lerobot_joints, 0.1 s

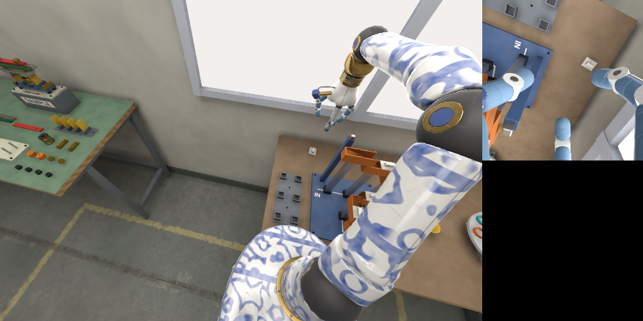R joints 28 32 39 78 -19 76 19, 570 -12 338, 1 3 -100, 99 -13 1, 66, tips 0 -41 147, 36 20 147, -35 20 147. Torso joints 580. Base. Camera 10 168 814, 55 13 -82, 24 -97 0
{"j1.pos": 27.8, "j2.pos": 32.0, "j3.pos": 39.4, "j4.pos": 78.5, "j5.pos": -18.6, "j6.pos": 75.7, "j7.pos": 19.2, "grip.pos": 46, "thumb_x.pos": 0.0, "thumb_y.pos": -40.7, "thumb_z.pos": 146.6, "index_x.pos": 35.5, "index_y.pos": 20.3, "index_z.pos": 147.0, "middle_x.pos": -35.4, "middle_y.pos": 20.5, "middle_z.pos": 146.9, "t1.pos": 580.5, "forward.pos": 0.0, "left.pos": 0.0, "turn_left.pos": 0.0}

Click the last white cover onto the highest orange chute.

{"j1.pos": 24.5, "j2.pos": 36.5, "j3.pos": 39.9, "j4.pos": 76.8, "j5.pos": -22.0, "j6.pos": 73.6, "j7.pos": 14.0, "grip.pos": 47, "thumb_x.pos": 0.0, "thumb_y.pos": -40.7, "thumb_z.pos": 146.7, "index_x.pos": 35.8, "index_y.pos": 20.5, "index_z.pos": 147.0, "middle_x.pos": -35.2, "middle_y.pos": 20.3, "middle_z.pos": 146.7, "t1.pos": 580.5, "forward.pos": 0.0, "left.pos": 0.2, "turn_left.pos": 0.0}
